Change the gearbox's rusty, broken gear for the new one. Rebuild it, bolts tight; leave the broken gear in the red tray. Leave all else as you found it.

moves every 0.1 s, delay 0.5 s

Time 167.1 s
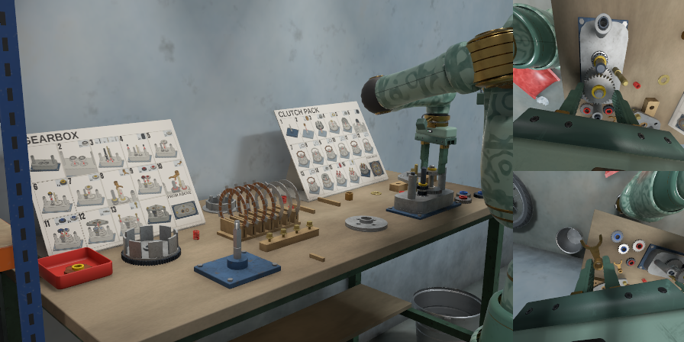C513 R678564698500600500466500406017e749504687 L623590652500600500447500585052e572530601

L500501499
hold
L500502499500500500515
hold
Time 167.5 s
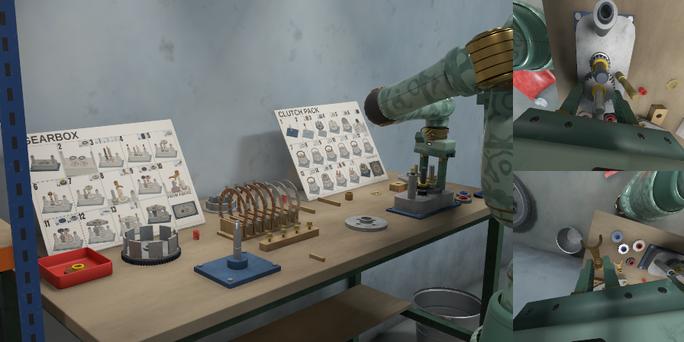C513 R678564698500600500467500406017e749504687 L623596652500600500447500585052e573534600

hold
hold
L501497500
L501486500
L500473500
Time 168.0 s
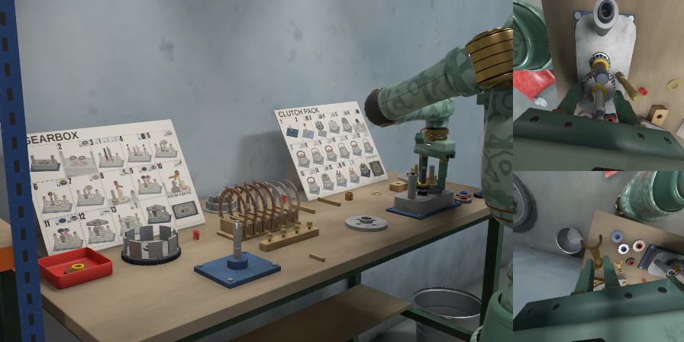C513 R678564698500600500467500406017e749504687 L623596652500600500447500585067e573535600

L500461500
L499454498
L492455492
L482462485500499500500
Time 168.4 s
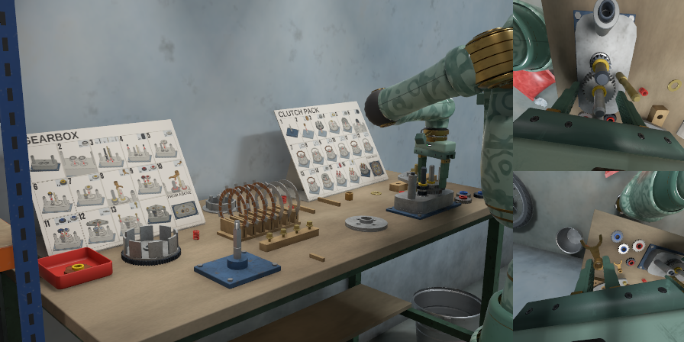C513 R678564698500600500467500406017e749504687 L624594652500600500447500585067e573533600

L472476476499497500500e470483479
R498499498 L464488469499497500500e467495470
R489501493 L461494467499497500500e465497463
R479503487 L461495466499497500500
